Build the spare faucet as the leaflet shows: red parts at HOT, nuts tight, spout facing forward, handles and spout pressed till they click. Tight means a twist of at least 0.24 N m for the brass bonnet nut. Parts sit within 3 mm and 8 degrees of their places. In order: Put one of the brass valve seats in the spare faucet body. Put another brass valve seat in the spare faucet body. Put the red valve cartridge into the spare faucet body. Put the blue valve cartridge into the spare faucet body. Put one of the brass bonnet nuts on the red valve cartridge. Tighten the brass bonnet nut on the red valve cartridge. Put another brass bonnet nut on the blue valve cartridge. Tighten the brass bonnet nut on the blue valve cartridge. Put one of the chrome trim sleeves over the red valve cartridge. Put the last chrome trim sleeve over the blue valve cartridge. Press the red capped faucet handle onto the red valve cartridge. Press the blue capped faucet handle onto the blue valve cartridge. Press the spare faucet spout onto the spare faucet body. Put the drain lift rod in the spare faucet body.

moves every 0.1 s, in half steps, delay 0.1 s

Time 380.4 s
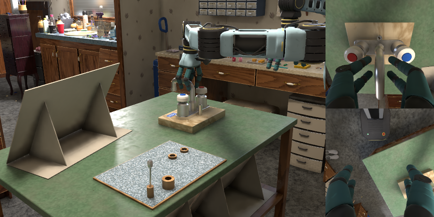C519 R612568565500600500410500457112t519434631i519566631m481566631r481434631e681523597 L524590589496600504435500424035t519526631i519475631m481476631r481525631e538538510

L499422477500510500500
L492438440498526500500
L483460403498544500500t499496500i500504500m500503500r500496500
L474484370498558500500
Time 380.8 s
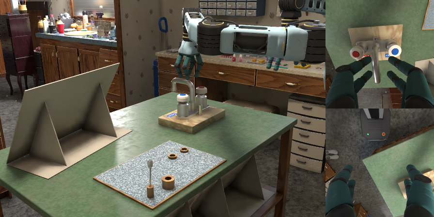C519 R612568565500600500410500457112t519434631i519566631m481566631r481434631e681523597 L523578583495600505428500431034t519525630i519475631m481476631r481525631e537534507

L471500353497566497500t500499501i500501500m500501500r500499500
L470510346497570497500t500495499i500509498m500510498r500491498
L472514347496572499500t500501500i500501500m500501500r500499500
L472516347494572499500t500494498i500510497m500509497r500490497
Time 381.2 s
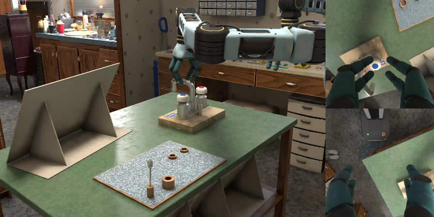C519 R612567565500600500410500457112t519434631i519566631m481566631r481434631e681523597 L518578558498600506407500464024t519521630i519481630m481481630r481519630e533535483

L472516347494572499500t500500501i500497501m500497501r500503501
L470516346494570499500i500497501
L471516344496570499500t500502501
L471516344496570499500e553504394
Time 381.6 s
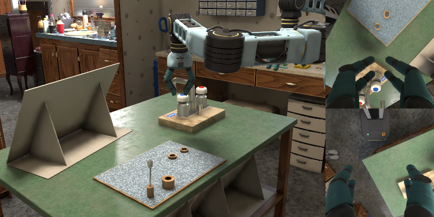C519 R612567565500600500410500457112t519434631i519566631m481566631r481434631e681523597 L512581531500600504400499507024t518520631i519481631m481481631r481519631e538536460

L472516347496570501500e557506403
L472516347496570501500e560506414
L472516347496572501500e562504423
L470516346496572501500e564504431
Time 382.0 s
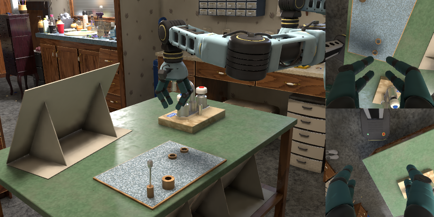C519 R612567565500600500410500457112t519434631i519566631m481566631r481434631e681523597 L507584504501600503412499548025t518521631i519479631m481479631r481521631e548536441

L470516346498570501500e562502439
L470516346498570501500e558502450
L472516347498570501500e554502458
L472516347497570503500e547502466
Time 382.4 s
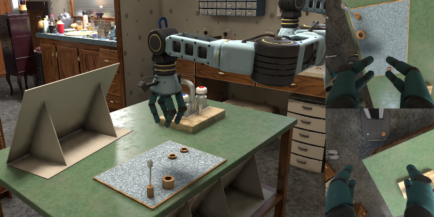C519 R612567565500600500410500457112t519434631i519566631m481566631r481434631e681523597 L501587477501600502440499580025t518521631i519479631m481479631r481521631e560537430

L473518351497568503500e537502474
Re498498500 L475522366497560503500e527504484
L480528388497550503500e517504490
L488530425498534501500e507502496
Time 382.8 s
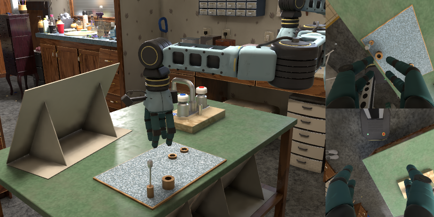C519 R612567565500600500410500457112t519434631i519566631m481566631r481434631e681523597 L496591450500600501480499598025t518521631i519479631m481479631r481521631e568538425

Re498500500 L494530457498520501500e502506499
L499520481
L500510492
L501502496500502502500
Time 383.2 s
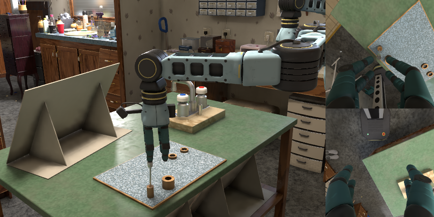C519 R612567565500600500410500457112t519434631i519566631m481566631r481434631e681523597 L494596444500600500488500599025t518521631i519479631m481479631r481521631e569539424

hold
hold
hold
L504512501
L506524500
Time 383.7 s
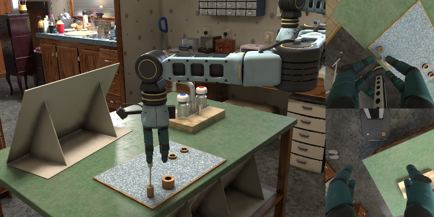C519 R612567565500600500410500457112t519434631i519566631m481566631r481434631e681523597 L494596444499600500489500599025t518521631i519479631m481479631r481521631e569539424

L508528500
L506522500t500495500i500505500m500505500r500495500
L504514499
Lt500495500i500505500m500505500r500495500
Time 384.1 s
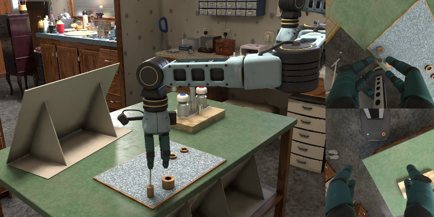C519 R612567565500600500410500457112t519434631i519566631m481566631r481434631e681523597 L495600444499600500489500599023t518520631i519480631m481480631r481520631e569539424

L504502499t500495500i500505500m500505500r500495500
L504502499t500495500i500505500m500505500r500495500
Lt500495500i500505500m500505500r500495500
Lt500498499i500504499m500503499r500497499
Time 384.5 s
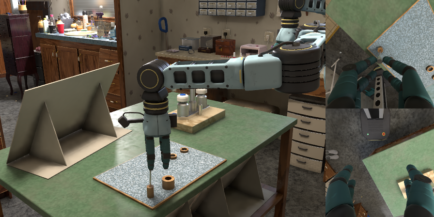C519 R612567565500600500410500457112t519434631i519566631m481566631r481434631e681523597 L495602444499600500489500599011t518513631i519486631m481487631r481513631e569540424

Lt500496498i500509496m500507497r500493497
Lt500493496i500513494m500510495r500490495
hold
L502496500t500491497i500513495m500507497r500493497
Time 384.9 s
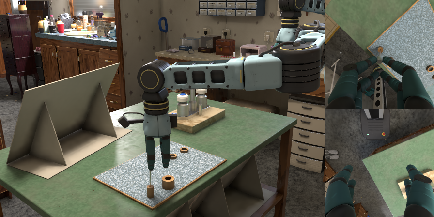C519 R612567565500600500410500457112t519434631i519566631m481566631r481434631e681523597 L495602444499600500489500599009t518513630i519487631m481494628r481507629e569540424

L502480500
L502464499
L502452499
L505448503e500494500
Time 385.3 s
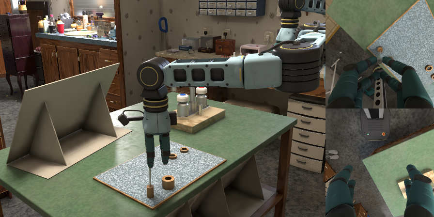C519 R612567565500600500410500457112t519434631i519566631m481566631r481434631e681523597 L495598444499600500489500599009t518512631i519487631m481494628r481506628e570538424

L512442526e496492501
L523440555e496492501
L537448592e493492502
L546460621e484496508
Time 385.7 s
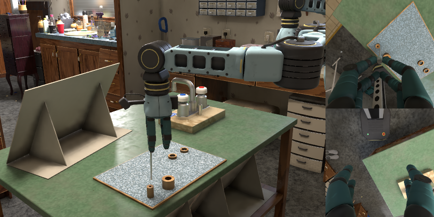C519 R612567565500600500410500457112t519434631i519566631m481566631r481434631e681523597 L496589448499600500489500599009t518512631i519487631m481494628r481506628e570537424

L552474639500502498500e471498516
L554482647e461500523
L556488650500502498500e451500531
L558490650e443500539
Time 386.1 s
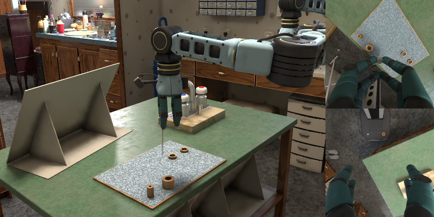C519 R612567565500600500410500457112t519434631i519566631m481566631r481434631e681523597 L506584474499600500490500599009t518512631i519487631m481494628r481506628e564536427

L558488648502502499500
L558488648502504499500
L556488650
L558488650
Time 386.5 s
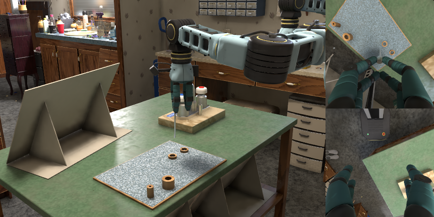C519 R612567565500600500410500457112t519434631i519566631m481566631r481434631e681523597 L515582501499600499491501600009t518512631i519487631m481494628r481506628e552536437

L558488650502502500500
L558488650
L558490650502502500500
L558488650
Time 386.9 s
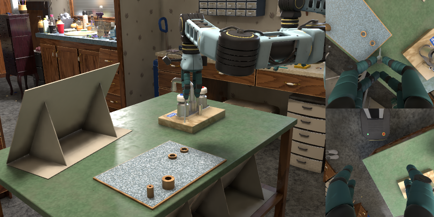C519 R612567565500600500410500457112t519434631i519566631m481566631r481434631e681523597 L523580524499600499492501600009t518512631i519487631m481494628r481506628e542535451

L558488650502502499500
L558488650502502500500
Re498502500 L558488650502504500500e486494649
L559490646
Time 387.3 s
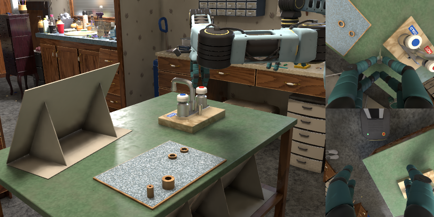C519 R612567565500600500410500457112t519434631i519566631m481566631r481434631e681523597 L532578550500600499493501600009t518512631i519487631m481494628r481506628e534536475

L554498633
L546508614
L532518580
L520522546
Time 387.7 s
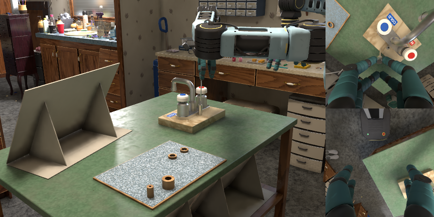C519 R612568565500600500410500457112t519434631i519566631m481566631r481434631e681523597 L541578574500600499495501600009t518512631i519487631m481494628r481506628e535535499

L511518521
L506510508
hold
hold
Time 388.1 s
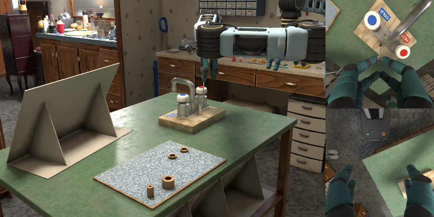C519 R612567565500600500410500457112t519434631i519566631m481566631r481434631e681523597 L543581580500600499495501600009t518512631i519487631m481494628r481506628e536536505

hold
L494502499499502498500
L486506499498502493500
L484510500496500493500
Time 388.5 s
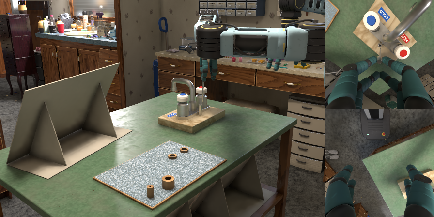C519 R612567565500600500410500457112t519434631i519566631m481566631r481434631e681523597 L542582581501600499495501600009t518512631i519487631m481494628r481506628e537536505

L485512501498500493500
L494512500
L498512500
L502508499
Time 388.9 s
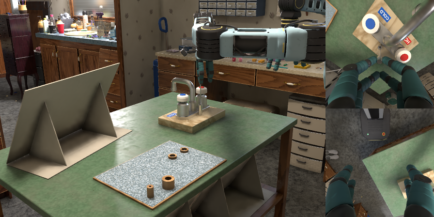C519 R612568565500600500410500457112t519434631i519566631m481566631r481434631e681523597 L540585581505600498496503600009t518512631i519487631m481494628r481506628e537537506

hold
hold
hold
L502512499498500500500
L502526499
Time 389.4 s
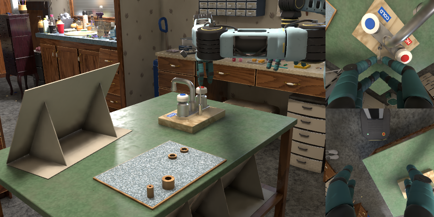C519 R612567565500600500410500457112t519434631i519566631m481566631r481434631e681523597 L540585581505600498496503600009t518512631i519487631m481494628r481506628e537537506

L502536499
L502538499
L502536499
L503530497
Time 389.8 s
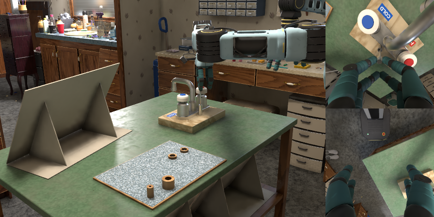C519 R612567565500600500410500457112t519434631i519566631m481566631r481434631e681523597 L540592581505600497496504600009t518512631i519487631m481494628r481506628e537539506

L505518497
hold
hold
L502498500
hold
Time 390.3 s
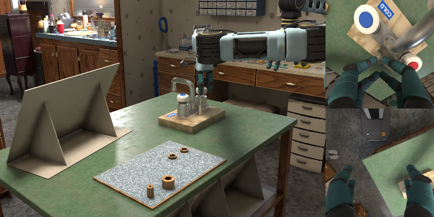C519 R612567565500600500410500457112t519434631i519566631m481566631r481434631e681523597 L540595581505600497496504600009t518512631i519487631m481494628r481506628e537541506

Lt500492497i500514494
hold
Lt500494498i500511496m500505498r500495498
Lt500498499i500504498m500502499r500498499
Lt500501500i500499500m500499500r500501500
Lt500503500i500497500m500497500r500503500
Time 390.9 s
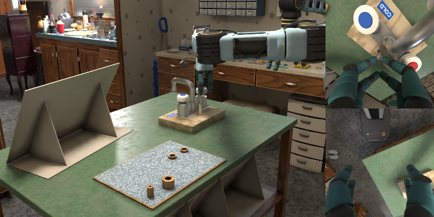C519 R612567565500600500410500457112t519434631i519566631m481566631r481434631e681523597 L540595581505600497496503600011t518513631i519486631m481493629r481507629e537541506

Lt500505500i500495500m500495500r500505500
Lt500506500i500494500m500491501r500509501
Lt500504500i500496500m500491502r500509502
Lm500493502r500507502
Lm500495501
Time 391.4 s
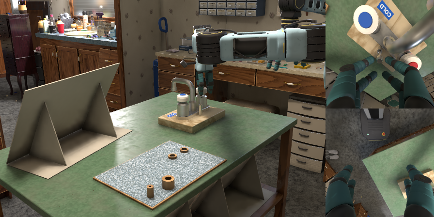C519 R612567565500600500410500457112t519434631i519566631m481566631r481434631e681523597 L540595581505600497496503600022t518519631i519481631m481486630r481515630e537541506

Lm500497501r500503501
hold
hold
L503472495
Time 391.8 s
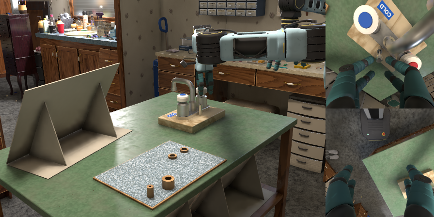C519 R612567565500600500410500457112t519434631i519566631m481566631r481434631e681523597 L540595581505600497496503600023t518519631i519480631m481481631r481519631e537541506

L503444486
L506416460501500502500
L509404430t500506500i500494500m500494500r500506500
L512402402503500505500t500518500i500483500m500482500r500518500
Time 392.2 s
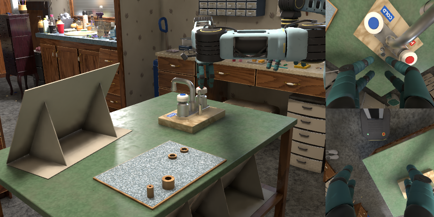C519 R612568565500600500410500457112t519434631i519566631m481566631r481434631e681523597 L540585577504600498496502600023t518520631i519480631m481481631r481519631e536538503

L513410388503500505500t500517500i500483500m500482500r500518500
L512426392501500504500
L511444406499500504500
L509470430
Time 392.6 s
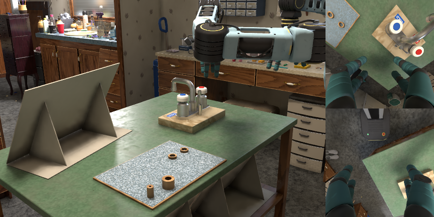C519 R612567565500600500410500457112t519434631i519566631m481566631r481434631e681523597 L542570559501600501495499600057t518537631i519464631m481463631r481537631e533534487

L507490454t500501500
L504502474498500500500
hold
hold
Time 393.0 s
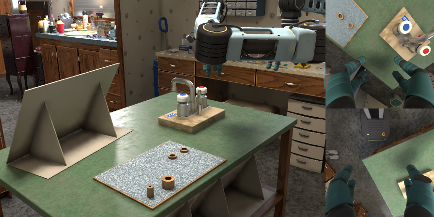C519 R612568565500600500410500457112t519434631i519566631m481566631r481434631e681523597 L542568551500600500495500600059t518538631i519463631m481462631r481538631e534534478

hold
hold
hold
hold
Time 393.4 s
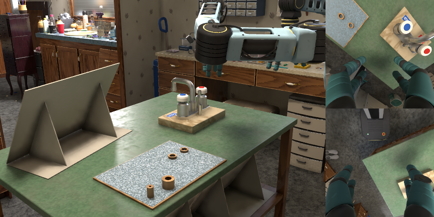C519 R612567565500600500410500457112t519434631i519566631m481566631r481434631e681523597 L542568551500600500495500600059t518538631i519462631m481462631r481538631e534534478

hold
hold
hold
hold
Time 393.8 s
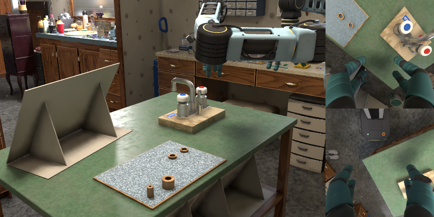C519 R612567565500600500410500457112t519434631i519566631m481566631r481434631e681523597 L542568551500600500495500600059t518538631i519462631m481462631r481538631e534534478

done
